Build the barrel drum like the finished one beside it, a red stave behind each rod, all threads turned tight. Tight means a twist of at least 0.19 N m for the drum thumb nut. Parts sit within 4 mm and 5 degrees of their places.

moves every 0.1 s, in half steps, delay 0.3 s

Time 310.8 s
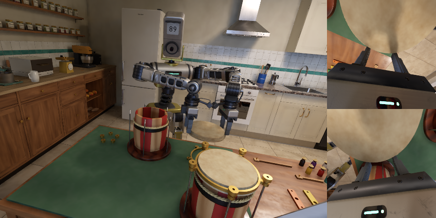C521 R535592444499600499504499400060e471535476 L582592446502600500496500600060e607533513

R428440522501496496500e422468512 L403440522501498504500
R421458524 L396458526499496504500
R417472525 L391472527e455476490
R414484527501498498500 L389486526e451482489
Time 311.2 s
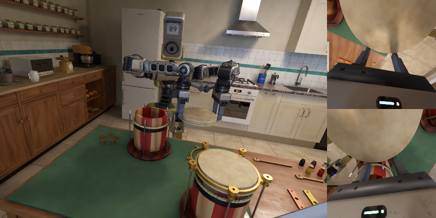C521 R521577447499600499506499400060e456527478 L567577450502600500495500600060e602526512

R412494526501496498500 L387494528501498504500e446490485
R412498526 L387498528501496504500e442494484
R412500528 L385500527e437496487
R412500528501498496500 L385500527498498506500e435496489
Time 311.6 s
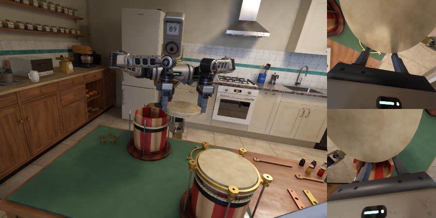C521 R500573451498600499507499400060e437527483 L547574455502600500493500600060e592522510

R414502527 L387502526498496506500e432498492
R419502526503496497500 L394502525
R430506523 L403506522
R457518515 L430518514
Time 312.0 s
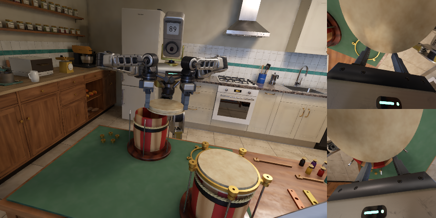C521 R480574455499600499508499400060e419530492 L526574460502600501491500600060e579521507

R485532510 L459532508
R505526505 L479526503
hold
hold
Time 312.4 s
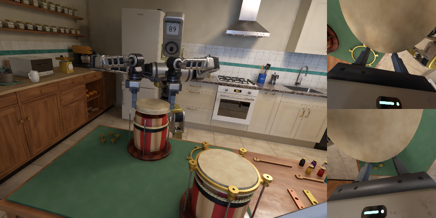C521 R467578458499600500509500400061e410534499 L514578463502600501491499600061e571524506

hold
L485498500
hold
R511504505 L485504500
R509514505501500496500 L485514502
R509522506 L485520502
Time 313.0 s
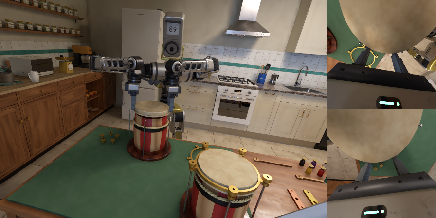C521 R467579458498600500509500400060e409535499 L514579463502600501491499600061e571524506

R509522505 L485520502499500504500
R510518503 L485516500
R510516503 L485514500
R512514503 L487514501
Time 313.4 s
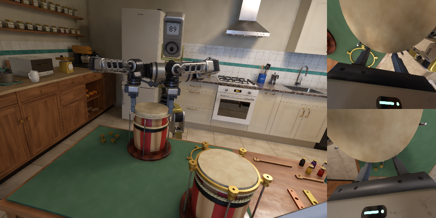C521 R467583458498600500509500400060e409536499 L514583463502600501491499600061e571526505

R512514503 L487514501
R512514503 L487514501e498500499
R510514503 L487514501
R510510503 L487510501
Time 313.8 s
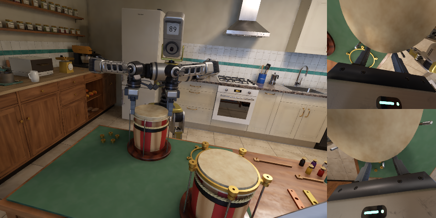C521 R467586459498600500509500400061e408537500 L513586463502600501491499600061e571528505

R512506503 L487506501
hold
hold
R513502499 L488502499
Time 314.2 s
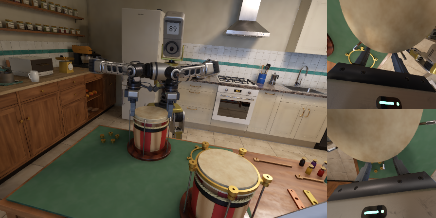C521 R467588459499600500509500400061e408538500 L513588463502600501491499600060e571528505

L490500497
R506500500 L494500498
R500500500499500496507 L500500500497500503508
R496498499 L504498499
R492492500 L506492500
R494472498 L506472500499498502500
